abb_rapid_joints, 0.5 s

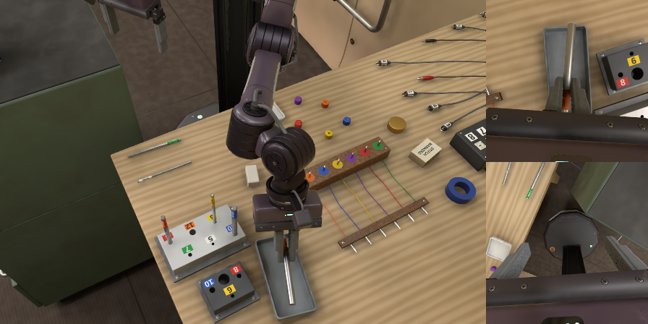R joints 146 0 -131 117 -31 35 -156, 376 7 214, 0 0 -100, 0 -100 0, 110. L joints 31 3 18 76 61 -75 -48, 597 453 56, 34 22 -91, 54 -84 0, 11. Torso joints 781. Camera 916 528 784, -52 -26 -81, -46 89 1
T_ROB_R: MoveAbsJ [146.3,-0.2,-131.5,116.6,-30.7,35.3,-155.6], vmax, fine, tool0;
T_ROB_R: g_MoveTo 110.0;
T_ROB_L: MoveAbsJ [31.4,2.6,17.9,75.7,61.1,-75.1,-48.3], vmax, fine, tool0;
T_ROB_L: g_MoveTo 11.1;
Set_torso [781.2];

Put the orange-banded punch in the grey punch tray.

T_ROB_L: MoveAbsJ [31.1,0.4,21.3,74.7,57.1,-71.6,-47.1], vmax, fine, tool0;
T_ROB_L: g_MoveTo 0.1;
